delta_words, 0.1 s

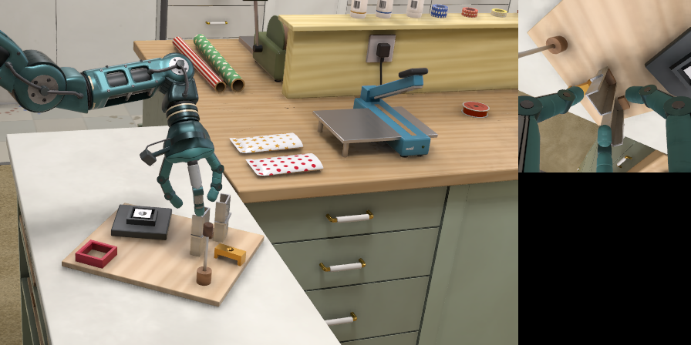R -55 756 1456, 19 98 -6, -21 10 97, 57, tips 0 -37 152, 32 18 152, -32 18 152. Base. Camera 877, 4 43 90, 100 -9 0

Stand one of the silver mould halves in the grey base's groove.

R up 1 open 1t500500500i500500500m500500500
